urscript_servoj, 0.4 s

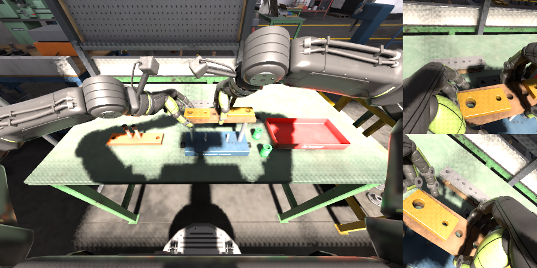R joints 108 35 -83 120 76 -87 83, 432 -57 165, -1 9 -100, 100 8 0, 51, tips 16 16 124, 21 83 125, 4 82 126, -12 81 121, -27 78 109. L joints 89 52 -74 131 64 -58 103, 431 34 163, 1 -70 -71, -100 -1 0, 48, tips 15 -4 124, 14 -90 125, 6 -44 66, -10 -42 58, -22 -40 53. Torso joints 320. Base. Head 0 48. Camera 103 0 436, 67 0 -74, 0 -100 0
servoj([1.8906, 0.6162, -1.4460, 2.0997, 1.3266, -1.5258, 1.4476]) # right
rq_move(119) # right
set_thumb([0.016, 0.016, 0.124]) # right
set_index([0.021, 0.083, 0.125]) # right
set_middle([0.004, 0.082, 0.126]) # right
set_ring([-0.012, 0.081, 0.121]) # right
set_little([-0.027, 0.078, 0.109]) # right
servoj([1.5525, 0.9089, -1.2903, 2.2814, 1.1116, -1.0207, 1.7927]) # left
rq_move(128) # left
set_thumb([0.015, -0.004, 0.124]) # left
set_index([0.014, -0.090, 0.125]) # left
set_middle([0.006, -0.044, 0.066]) # left
set_ring([-0.010, -0.042, 0.058]) # left
set_little([-0.022, -0.040, 0.053]) # left
set_torso([0.320])
set_base([0.000, 0.000, 0.0000])
set_head([0.0016, 0.8361])

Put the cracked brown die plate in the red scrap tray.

servoj([1.9076, 0.6825, -1.4233, 2.1002, 1.3630, -1.5278, 1.3830]) # right
rq_move(158) # right
set_thumb([0.020, 0.066, 0.103]) # right
set_index([0.021, 0.053, 0.118]) # right
set_middle([0.004, 0.064, 0.121]) # right
set_ring([-0.013, 0.074, 0.120]) # right
servoj([1.5722, 0.9818, -1.2665, 2.2800, 1.2037, -1.0129, 1.7069]) # left
rq_move(125) # left
set_thumb([0.015, -0.003, 0.124]) # left
set_index([0.015, -0.090, 0.125]) # left
set_middle([0.006, -0.044, 0.074]) # left
set_ring([-0.010, -0.041, 0.062]) # left
set_little([-0.021, -0.039, 0.057]) # left
set_base([0.000, 0.000, -0.0001])
set_head([0.0007, 0.8341])
